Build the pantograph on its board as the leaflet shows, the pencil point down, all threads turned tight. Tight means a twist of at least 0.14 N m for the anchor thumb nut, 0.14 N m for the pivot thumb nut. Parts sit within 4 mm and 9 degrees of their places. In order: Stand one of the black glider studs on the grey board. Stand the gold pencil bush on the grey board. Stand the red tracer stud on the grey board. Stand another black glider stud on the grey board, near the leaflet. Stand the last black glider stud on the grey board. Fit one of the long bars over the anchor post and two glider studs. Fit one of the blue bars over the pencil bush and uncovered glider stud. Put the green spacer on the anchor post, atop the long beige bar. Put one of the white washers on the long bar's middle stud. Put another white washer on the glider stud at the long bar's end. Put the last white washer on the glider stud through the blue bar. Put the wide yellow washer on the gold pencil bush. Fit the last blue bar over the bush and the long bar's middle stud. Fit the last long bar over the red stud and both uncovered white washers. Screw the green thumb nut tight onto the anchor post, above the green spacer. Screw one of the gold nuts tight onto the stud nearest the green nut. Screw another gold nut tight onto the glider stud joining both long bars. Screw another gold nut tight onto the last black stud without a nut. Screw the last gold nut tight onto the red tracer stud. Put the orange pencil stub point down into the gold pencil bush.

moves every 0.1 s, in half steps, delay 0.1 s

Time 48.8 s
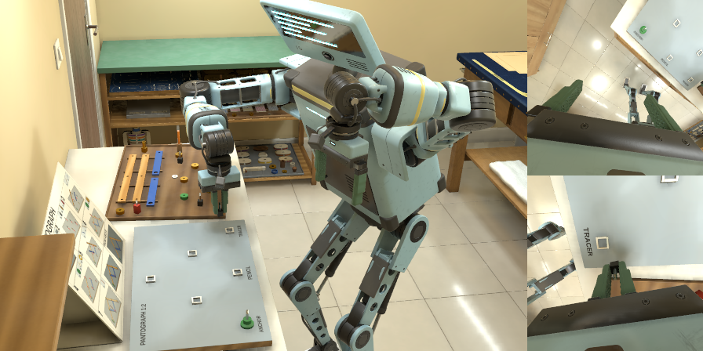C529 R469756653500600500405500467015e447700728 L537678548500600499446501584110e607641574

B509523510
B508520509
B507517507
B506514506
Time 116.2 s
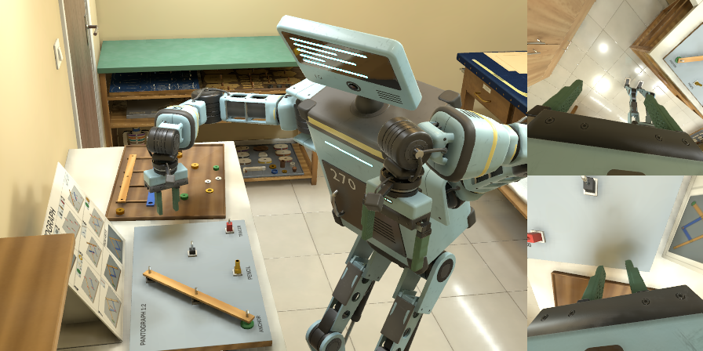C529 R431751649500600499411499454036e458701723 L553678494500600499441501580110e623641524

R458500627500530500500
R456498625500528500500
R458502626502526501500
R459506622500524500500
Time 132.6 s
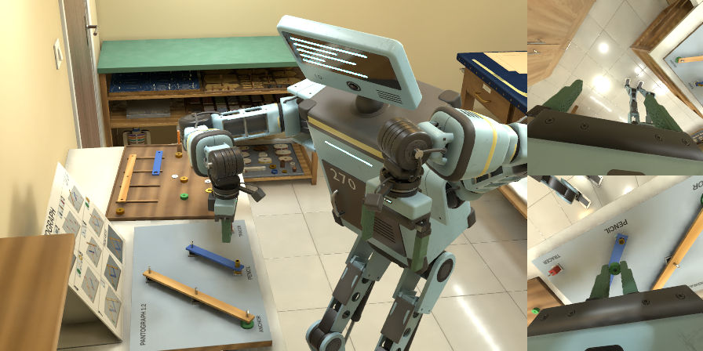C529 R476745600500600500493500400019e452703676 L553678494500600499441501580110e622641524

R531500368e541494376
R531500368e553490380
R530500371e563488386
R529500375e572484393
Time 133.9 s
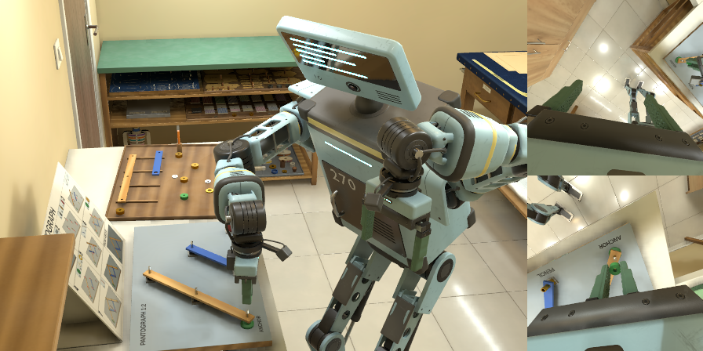C529 R489749548500600499493499400019e479700625 L553678494500600499441501580110e622641524

R500532500
R500536500
R500528500
R500522500
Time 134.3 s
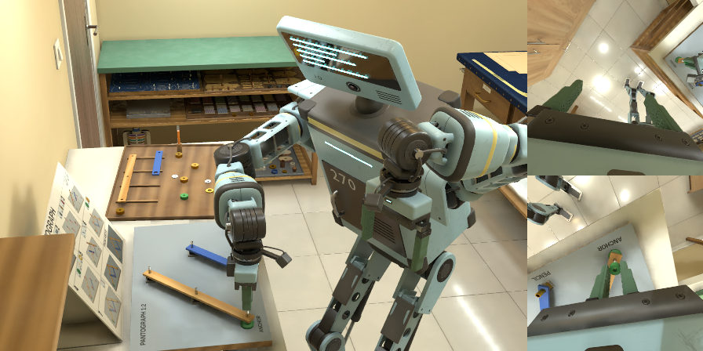C529 R489754548501600499493499400019e480703625 L553678494500600499441501580110e622641524

R500516500
R500508500
R500502500
hold
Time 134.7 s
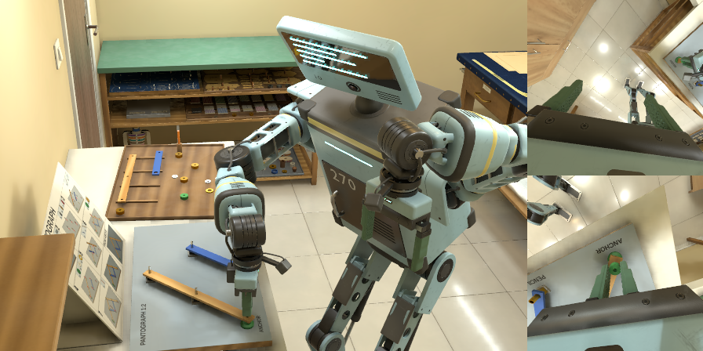C529 R489758548501600499493499400019e480705625 L553678494500600499441501580110e622641524

hold
R499502502492502500500
R499506502485502502500
R501508502485500500500
R501508502
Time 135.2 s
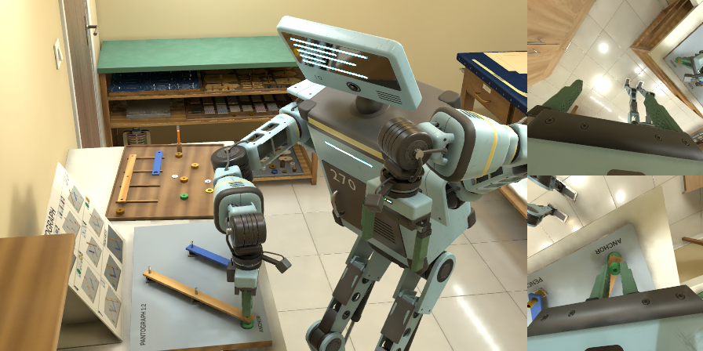C529 R489758548500600494492494401019e477707628 L553678494500600499441501580110e622641524

R501510502502500499500
R500514500510500501500
R500514500515500500500
R500510500513500499500
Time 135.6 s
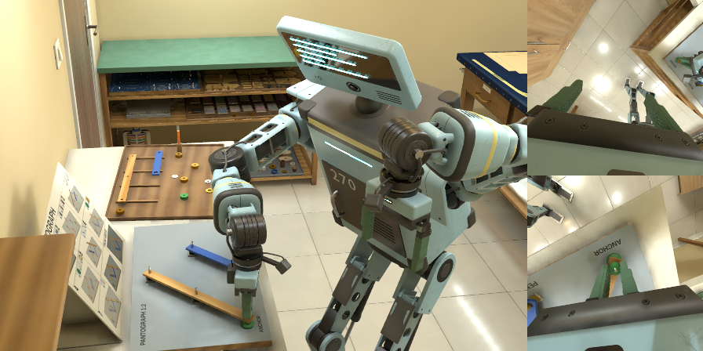C529 R489760548500600492493492401019e477708629 L553678494500600499441501580110e622641524

R501504498508500500500
hold
hold
hold
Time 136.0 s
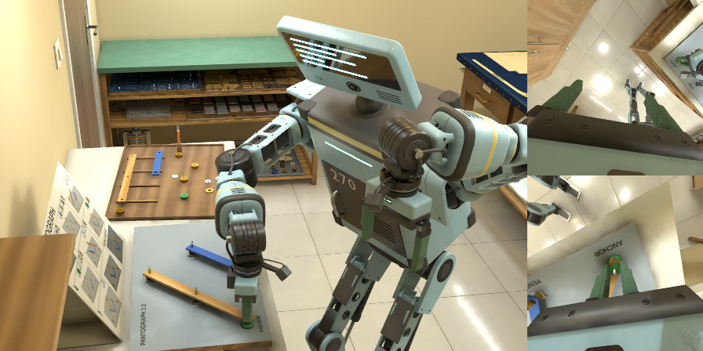C529 R489762548500600500493500400019e481707625 L553678494500600499441501580110e622641524

R500500500500500500510
hold
hold
hold
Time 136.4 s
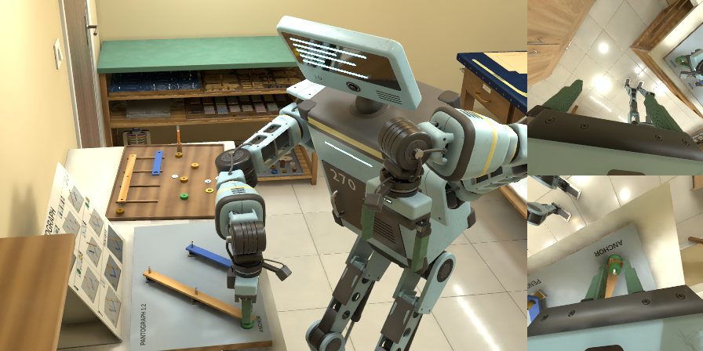C529 R489762548500600500493500400029e481707625 L553678494500600499441501580110e622641524

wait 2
R499476502
R497454510501500498503e485472510
R490456545499502498500
R482474582500506500500
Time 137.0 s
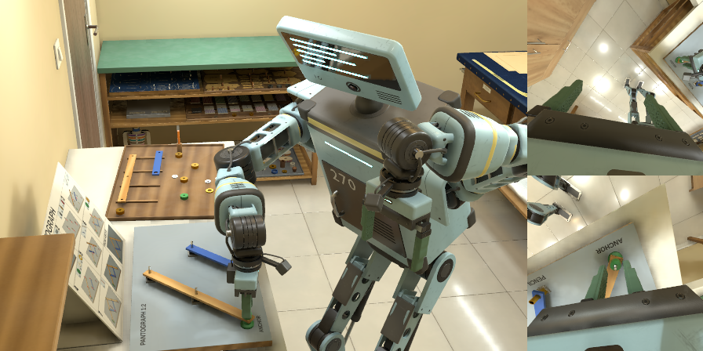C529 R489757549501600500493500400029e479705626 L553678494500600499441501580110e622641524

R475488611500514500500
R470494627501518498500
R471500633501524498500e431512620
R470502635502530499500e442508623
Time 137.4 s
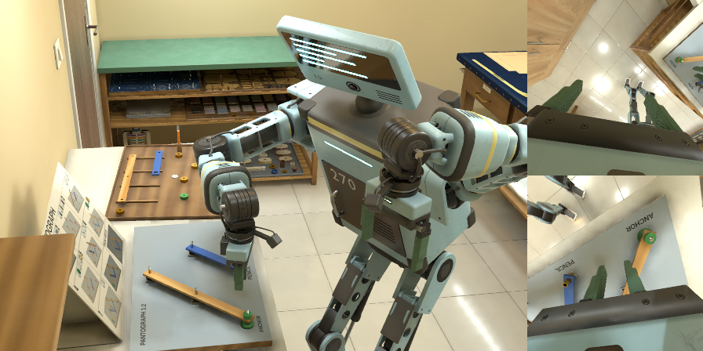C529 R484753570501600499484499401032e463706646 L553678494500600499441501580110e622641524

R470502635502534499500e456508627
R470502635502538501500
R470500635502540501500
R470502635502544499500
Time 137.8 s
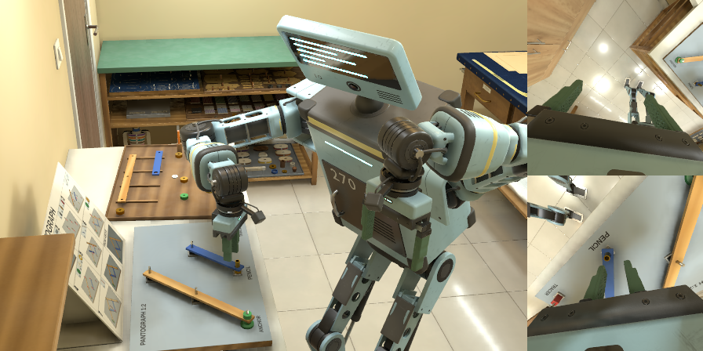C529 R478753596500600499464499407032e453708673 L553678494500600499441501580110e623641524

R471500633501548498500
R470502635501548498500
R472502635502548501500
R473500633502550501500e541470643
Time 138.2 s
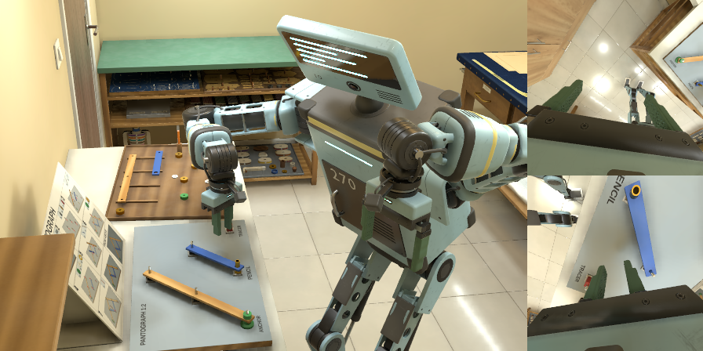C529 R471753628500600498432499427032e453708704 L553678494500600499441501580110e622641524

R473500633501552498500
R473500632501550498500
R475500634502548501500
R475500634502546501500
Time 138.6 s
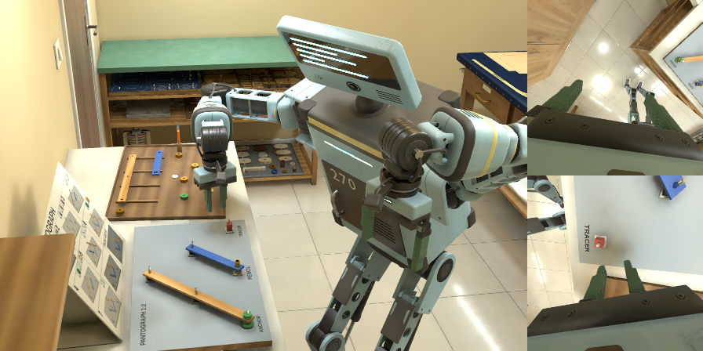C529 R465753657501600498409500458032e465701736 L553678494500600499441501580110e622641524

R477500635500546500500
R477500635500544500500
R479500635502540501500e611454567
R481500634502536499500e609462556
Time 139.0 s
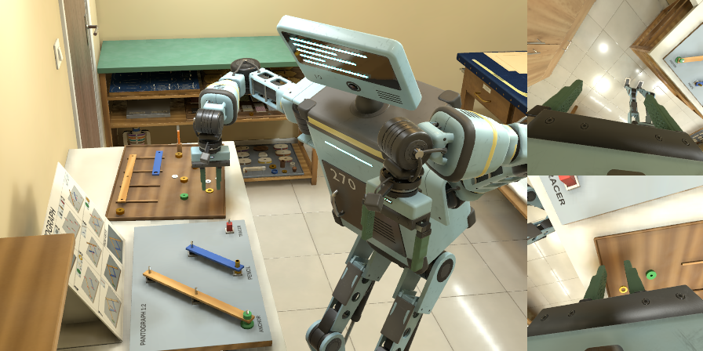C529 R460753683500600498401500487032e489689759 L553678494500600499441501580110e622641524

R484504630500532500500e599466539
R487508627500528500500e585470525
R488520607502522501500e560480516
R491536580502518501500
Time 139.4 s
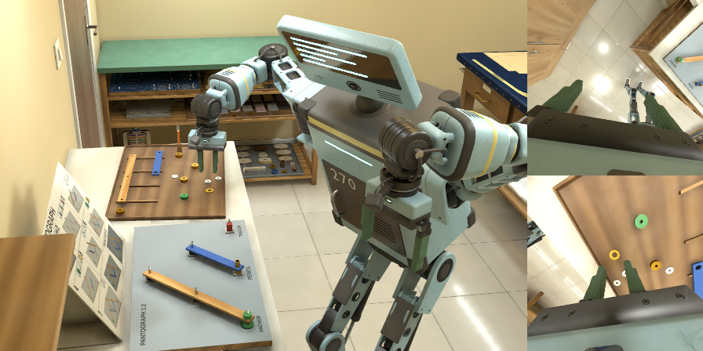C529 R456754715500600498401500516032e510681768 L553678494500600499441501580110e623641524

R493542548502512501500
R496538522
R499524504500502500500
R500508500
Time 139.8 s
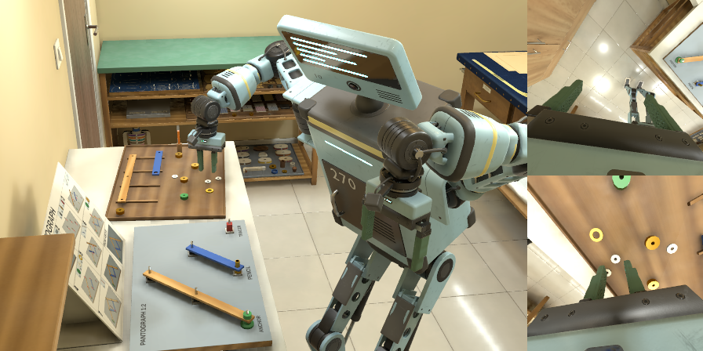C529 R454762727500600499403500525032e514680768 L553678494500600499441501580110e622641524

hold
hold
R500514500
R500528500
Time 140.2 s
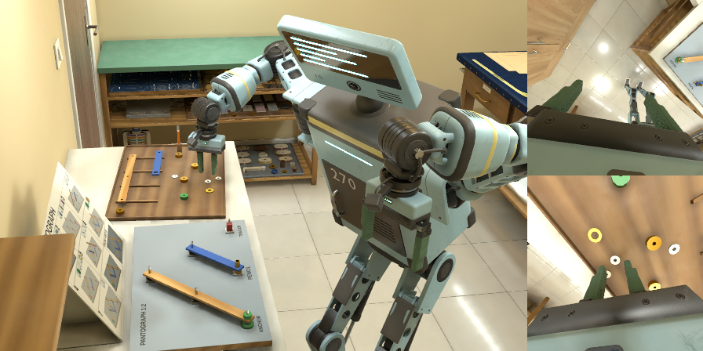C529 R454764727500600499403500525032e514680768 L553678494500600499441501580110e622641524

R500534500
R501530498
R500522500
R500516500
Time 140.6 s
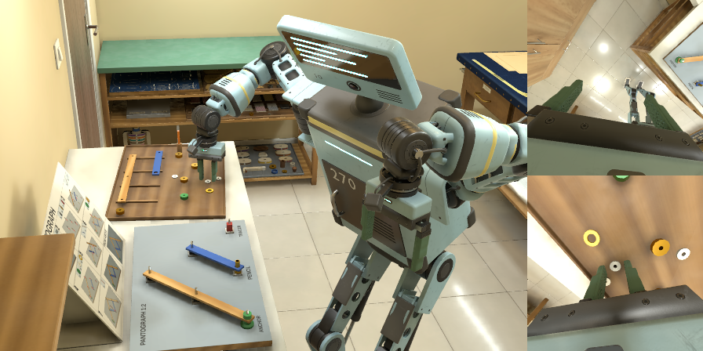C529 R454770727500600499403500525032e511681768 L553678494500600499441501580110e622641524

hold
R500502500
R500500500500500500482
hold
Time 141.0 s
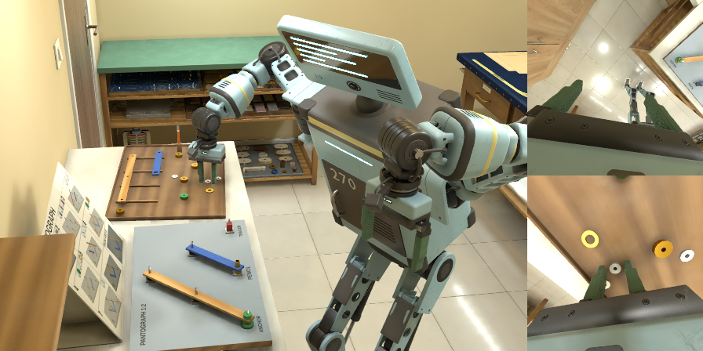C529 R454772727500600499403500525032e510681768 L553678494500600499441501580110e622641524

hold
hold
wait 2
R501476498e512502503
R500450494e521498506
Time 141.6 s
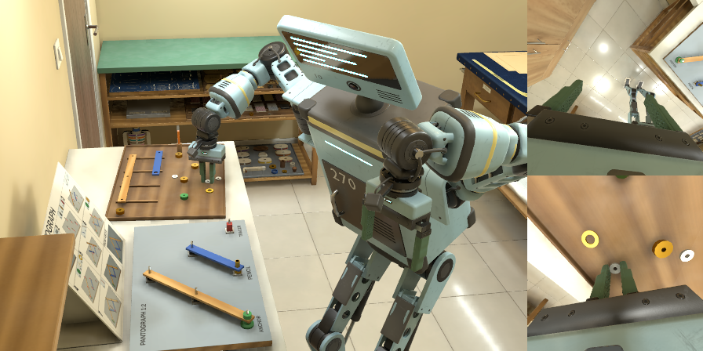C529 R454772727500600499403500525018e510681768 L553678494500600499441501580110e622641524

R500424477e514496502
R502410455e504500501
R502416422
R501434395
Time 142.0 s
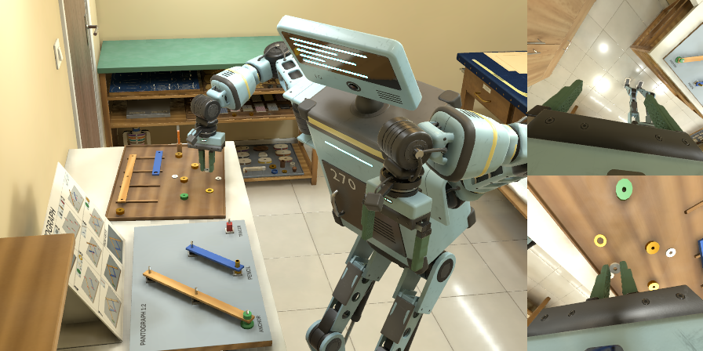C529 R454757722500600499403500525018e513681768 L554678494500600499441501580110e622641524

R501456378
R501472370
R502486366
R502494366
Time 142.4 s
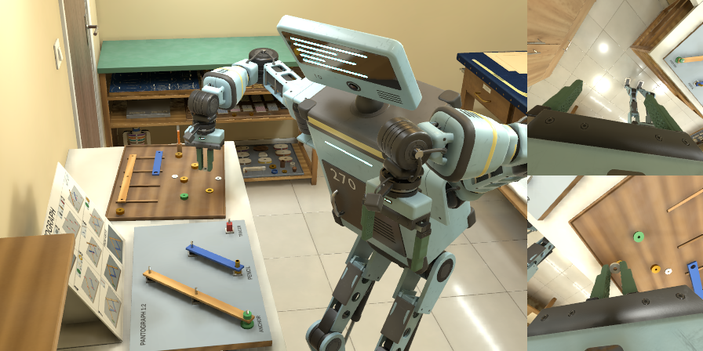C529 R455746697500600499403500525018e496685763 L553678494501600499441501580110e622641524

R502500366
R502500366
R502500366500502500500e402544385
R502500366
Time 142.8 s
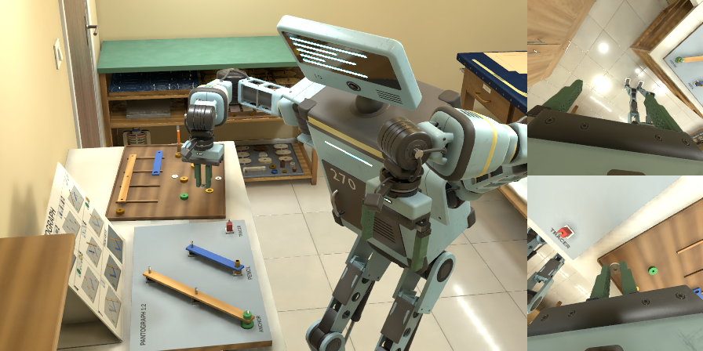C529 R456745671500600499403500525018e471697744 L553678494501600499441501580110e622641524

R502500366
R504502367
R504500367
R502500366e471510368
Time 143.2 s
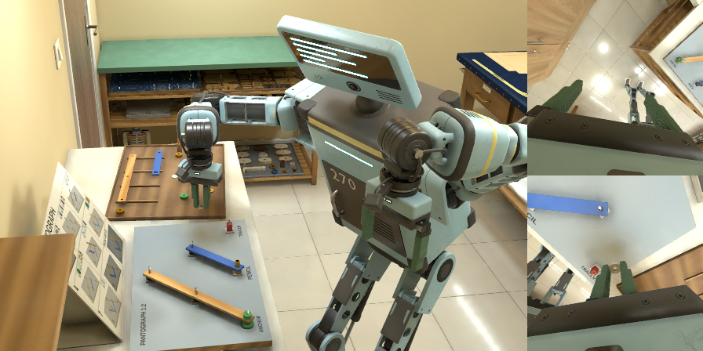C529 R456745639500600500403500526018e455704715 L553678494501600499441501580110e622641524

R502500366e483502369
R502500366e493500370
R502500368e505498371
R502500368e517494374
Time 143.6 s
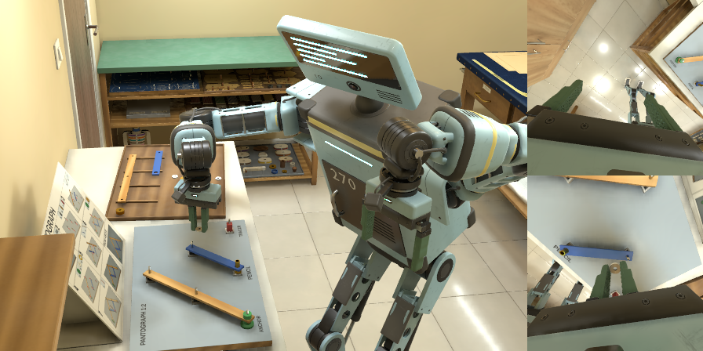C529 R457745613500600500403500526018e451705686 L553678494500600499441501580110e622641524

R501500370e526490379
R502502376e535490383
R501506395e537490400
R500510415498500501500
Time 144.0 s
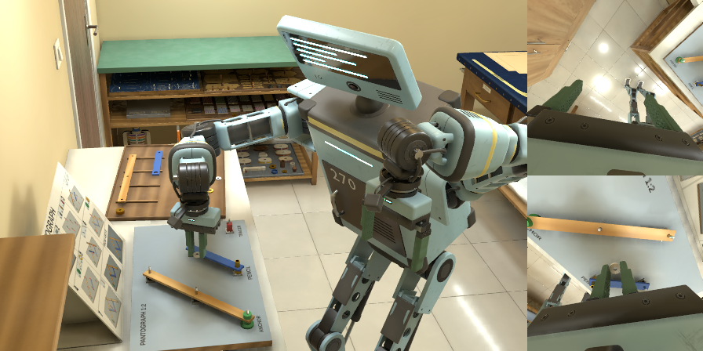C529 R458745582501600501404501526018e456704658 L553678494501600499441501580110e622641524

R499522448
R498524475
R496518491
hold
